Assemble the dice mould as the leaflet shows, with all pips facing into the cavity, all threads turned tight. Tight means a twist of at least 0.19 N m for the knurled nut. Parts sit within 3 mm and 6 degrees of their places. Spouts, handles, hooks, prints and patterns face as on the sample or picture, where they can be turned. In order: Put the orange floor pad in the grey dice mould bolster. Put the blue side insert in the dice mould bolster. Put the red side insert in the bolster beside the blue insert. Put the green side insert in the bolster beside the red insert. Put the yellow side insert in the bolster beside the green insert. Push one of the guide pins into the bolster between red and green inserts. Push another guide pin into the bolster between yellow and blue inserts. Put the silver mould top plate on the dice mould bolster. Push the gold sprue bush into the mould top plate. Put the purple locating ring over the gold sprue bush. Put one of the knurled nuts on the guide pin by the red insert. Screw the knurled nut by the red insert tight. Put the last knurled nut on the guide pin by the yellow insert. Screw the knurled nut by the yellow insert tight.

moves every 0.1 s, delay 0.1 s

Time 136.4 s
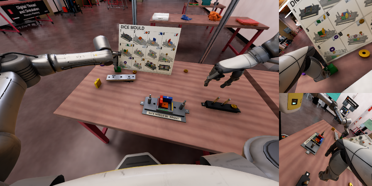C550 R594578329500600500402500519037t513514634i516587635m507547580r489543571e651512248 L460605404500600500496500400002t516463634i517437636m507453577r489456568e395549314

Lt501491498m500500497r500500497
Lm500500497r500500497
hold
L499497499t501491497m500500497r500499497
L499493499
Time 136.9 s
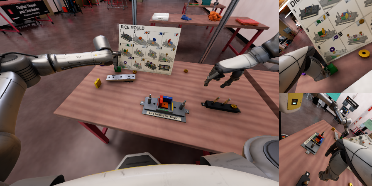C550 R594578329500600500402500519037t513514634i516587635m507547580r489543571e651512248 L460605404500600500496500400002t516463635i517437636m507452573r489456564e395549314

L500485498500504500500t501492498m500500497
L500477498501509500500
L501469497501514500500
L502465495500518500500e495477496
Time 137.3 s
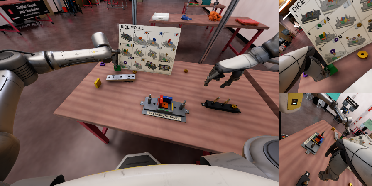C550 R594578329500600500402500519037t513514634i516587635m507547580r489543571e651512248 L460600403500600500490500401002t516463634i517437636m507452570r489455562e394546314

L505463491500521499500
R499499499 L509463488500522499500
L513467483500524500500
L516471479499525500500
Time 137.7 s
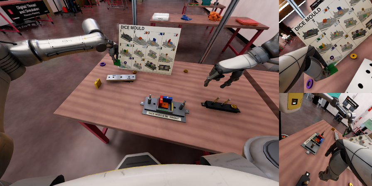C550 R594578329500600500402500519037t513514634i516587635m507547580r489543571e651512248 L463584400500600501458501409002t516463635i517437636m507452570r489455562e391536311

L519478475499526500500
L522485472500527500500
L524492469500527500500
L524496469499528500500
